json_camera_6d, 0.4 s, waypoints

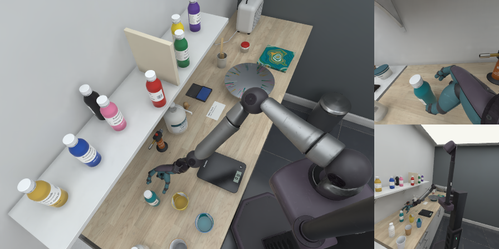R -142 288 1026, -36 90 25, -83 -43 36, 73, tips 15 3 124, 24 91 126, 6 92 126, -10 40 66, -22 39 59. Camera 2036, -10 -52 -85
{"arm": {"position": [-0.142, 0.288, 1.026], "rotation": [-0.426, 0.079, -0.901, -0.830, -0.429, 0.355], "gripper": 0.073, "thumb": [0.015, 0.003, 0.124], "index": [0.024, 0.091, 0.126], "middle": [0.006, 0.092, 0.126], "ring": [-0.010, 0.040, 0.066], "little": [-0.022, 0.039, 0.059]}}

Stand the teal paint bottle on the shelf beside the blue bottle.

{"arm": {"position": [-0.167, 0.353, 1.044], "rotation": [-0.419, 0.085, -0.904, -0.835, -0.427, 0.348], "gripper": 0.074, "thumb": [0.015, 0.004, 0.124], "index": [0.024, 0.091, 0.126], "middle": [0.006, 0.092, 0.126], "ring": [-0.010, 0.040, 0.066], "little": [-0.021, 0.040, 0.058]}}
